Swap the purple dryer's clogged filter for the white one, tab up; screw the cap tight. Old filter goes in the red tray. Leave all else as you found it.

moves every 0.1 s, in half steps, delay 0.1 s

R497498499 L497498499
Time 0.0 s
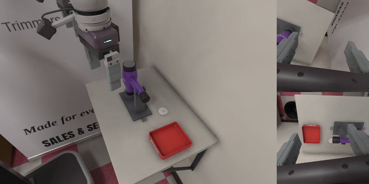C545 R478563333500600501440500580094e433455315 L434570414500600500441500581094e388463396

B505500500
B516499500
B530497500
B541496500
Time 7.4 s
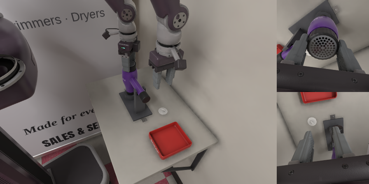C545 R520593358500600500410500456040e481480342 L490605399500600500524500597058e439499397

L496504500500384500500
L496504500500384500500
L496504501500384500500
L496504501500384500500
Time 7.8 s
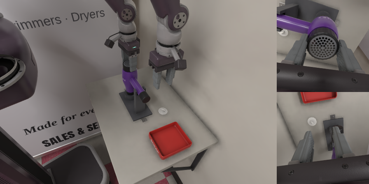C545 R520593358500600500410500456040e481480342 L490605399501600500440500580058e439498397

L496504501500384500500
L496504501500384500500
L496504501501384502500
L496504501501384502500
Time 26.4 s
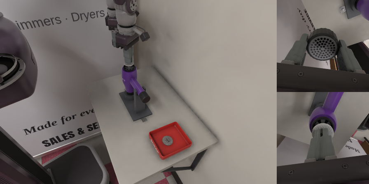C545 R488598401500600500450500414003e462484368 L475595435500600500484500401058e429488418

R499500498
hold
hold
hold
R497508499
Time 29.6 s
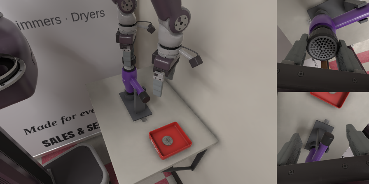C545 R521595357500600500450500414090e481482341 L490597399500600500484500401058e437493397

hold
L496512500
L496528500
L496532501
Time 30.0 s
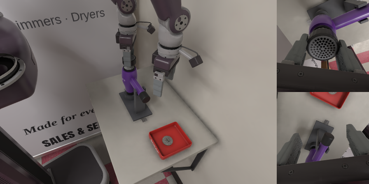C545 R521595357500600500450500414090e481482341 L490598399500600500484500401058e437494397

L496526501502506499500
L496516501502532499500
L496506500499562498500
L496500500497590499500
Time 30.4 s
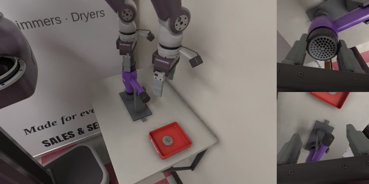C545 R521595357500600500450500414090e481482341 L490605399500600501474500404058e439499397

L496500500498608501500
L497500499498612501500
L497500499498614501500
L496500500498616501500
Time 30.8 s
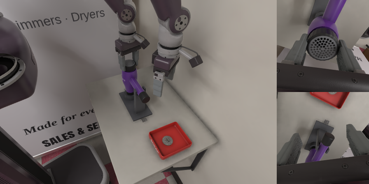C545 R521595357500600500450500414090e481482341 L490605399500600500409501459058e439499397

L496500500498616501500
L496500500498616501500
L496500500498616501500
L496500500500616500500
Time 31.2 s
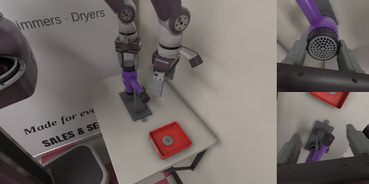C545 R521595357500600500450500414090e481482341 L490605399501600500406501535058e439499397

L496500500500616500500
L498500501500616500500
L498500501500614500500
L497500499500614500500
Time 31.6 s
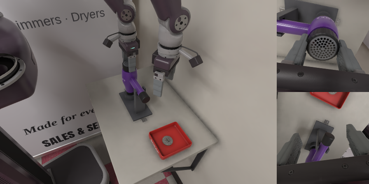C545 R521595357500600500450500414090e481482341 L490605399501600500469500595058e439499397

L497500499500616500500
L498500501500616500500
L498500501500616500500
L496500500500616500500
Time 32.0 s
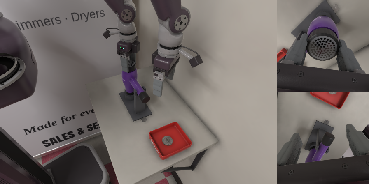C545 R521595357500600500450500414090e481482341 L490605399500600500554500584058e439499397

L496500500500616500500
L497500499500614500500
L497500499500616500500
L497500499500616500500
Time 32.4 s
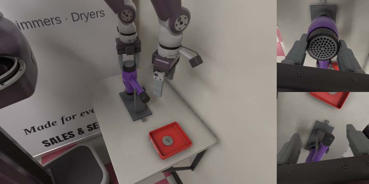C545 R521595357500600500450500414090e481482341 L490605399500600500599500511058e439499397

L496500500498614501500
L496500500498616501500
L496500500500612500500
L496500500500592500500
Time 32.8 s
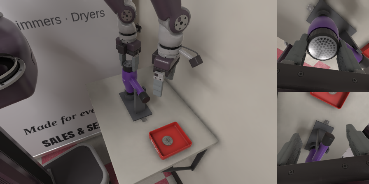C545 R521595357500600500450500414090e481482341 L490605399500600500571500429058e439499397

L498500501498566501514
L498500501498536501500
hold
hold
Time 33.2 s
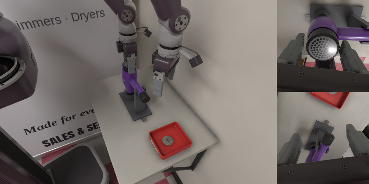C545 R521595357500600500450500414090e481482341 L490606399500600500525500403072e439500397

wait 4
L496498501
hold
hold
hold
L496498500500472500500
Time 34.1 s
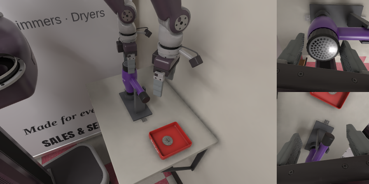C545 R521595357500600500450500414090e481482341 L490606399500600500526500403072e439500397

L496498500502440499500
L496498501502414499500
L498498501500398500500
L498498501500390500500
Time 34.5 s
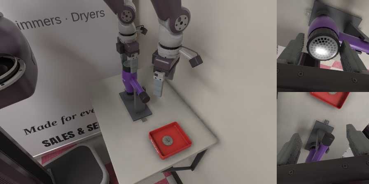C545 R521595357500600500450500414090e481482341 L489605399500600500570500428072e439500397

L496498501500388500500
L496496500500390500500
L497496499500390500500
L497498499500390500500
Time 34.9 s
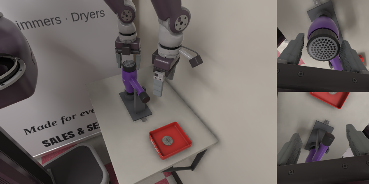C545 R521595357500600500450500414090e481482341 L489605399500600500600500506072e439499397

L496500501501390502500
L496498501501390502500
L498498501500388500500
L497498499502390499500
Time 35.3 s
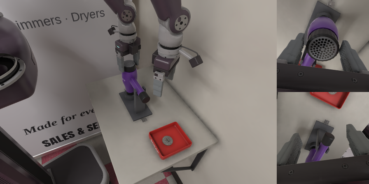C545 R521595357500600500450500414090e481482341 L489605399500600500569500572072e439499397

L496498500500390500500
L496498500500390500500
L496498501500390500500
L498498501500388500500
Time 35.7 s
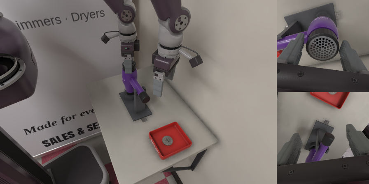C545 R521595357500600500450500414090e481482341 L489605399500600500481500598072e438499397

L498498501500388500500
L496498500500390500500
L496498500500394500500
L496498501500408500500
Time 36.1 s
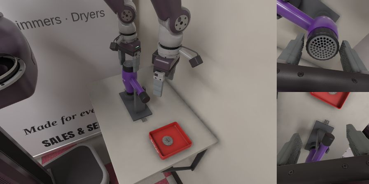C545 R521595357500600500450500414090e481482341 L489605399500600500414500550072e438499397

L496498501500428500460
L498498501500460500460
L497498499500488500460
L497498499500500500490
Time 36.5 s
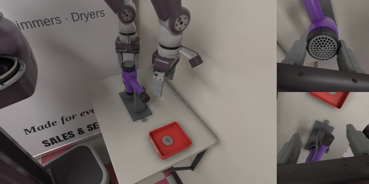C545 R521595357500600500450500414090e481482341 L489605399500600500400500508058e439499397

L497498499500506500490
L497498499500532500490
L496498500499562498500
L496498500499588498500
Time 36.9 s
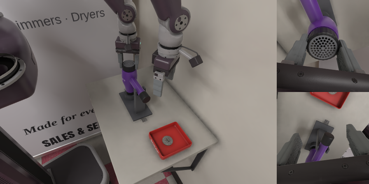C545 R521595357500600500450500414090e481482341 L489605399500600500402500519058e439500397

L498500501500606500500
L498500501498614501500
L496500500498614501500
Re503504501 L496500500497616499500e505496502
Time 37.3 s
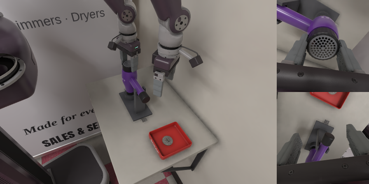C545 R521595357500600500450500414090e481482341 L490605399500600500442500582058e439500397

L496500500498616501500
L496500500498616501500
L496500500498614501500
L496500500498614501500
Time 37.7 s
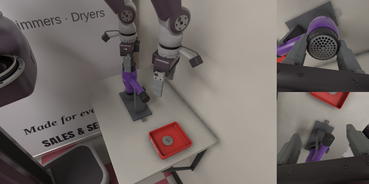C545 R521595357500600500450500414090e481482341 L490605399500600501527499596058e439499397

L496500500498616501500
L494500500498616501500
L494500502498616501500
L496500501499614503500
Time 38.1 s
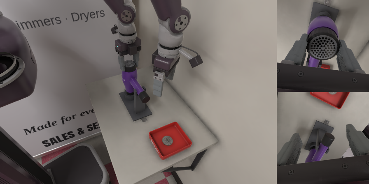C545 R521595357500600500450500414090e481482341 L490605399501600500592499539058e439499397

L496500500501612502500
L494500500500596500500
L494500502500580500500
L496500501501566502500
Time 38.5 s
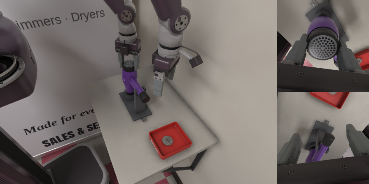C545 R521595357500600500450500414090e481482341 L490606399501600500592499460058e439499397

L496500501501554502500
L494500500501544502500
L491500499501536502500
L491500499500524500500
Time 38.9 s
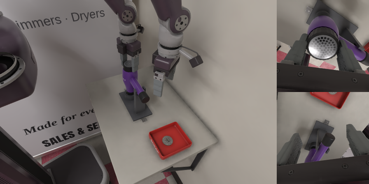C545 R522595357500600500450500414090e481482341 L490606399500600500569500427059e439499397

L494498500500512500500
hold
hold
L494498502500504500526
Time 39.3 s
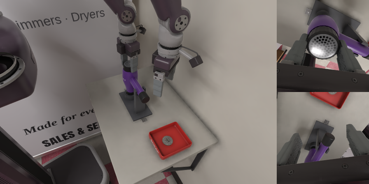C545 R521595357500600500450500414090e481482341 L490606399500600500562500421059e439499397

hold
L498498501
hold
L498488501500500500503
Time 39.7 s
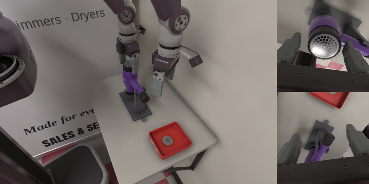C545 R521595357500600500450500414090e481482341 L489606399500600500561500420085e439499397

L498468501
L484454502500500500503
L457450506
L427452511500500500503
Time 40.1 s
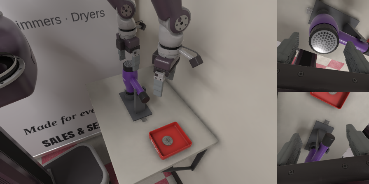C545 R522595357500600500450500414090e481482341 L488600399500600500560500420091e437494397

L401454514
L401464514
L424476509
L455486506
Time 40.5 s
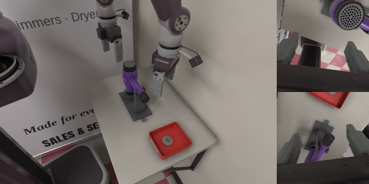C545 R521595357500600500450500414090e481482341 L470591402501600500560499420094e427478398

L480494503
hold
L498500501
hold
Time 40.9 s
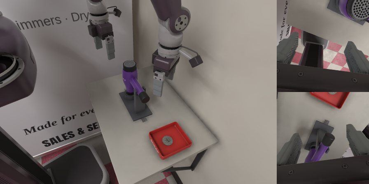C545 R521595357500600500450500414090e481482341 L465589403500600500560500420094e424475399

hold
hold
hold
hold
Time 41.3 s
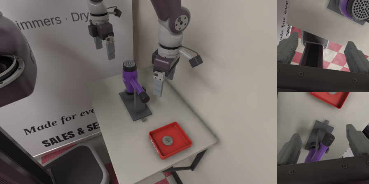C545 R521595357500600500450500414090e481482341 L465589403500600500560500420094e424475399

hold
hold
hold
hold
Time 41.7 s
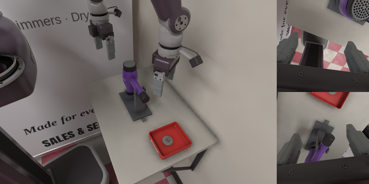C545 R521595357500600500450500414090e481482341 L465589403500600500560500420094e424475399

hold
hold
hold
hold
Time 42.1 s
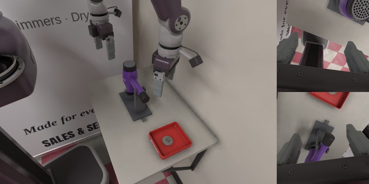C545 R521595357500600500450500414090e481482341 L465589403500600500560500420094e424475399

done
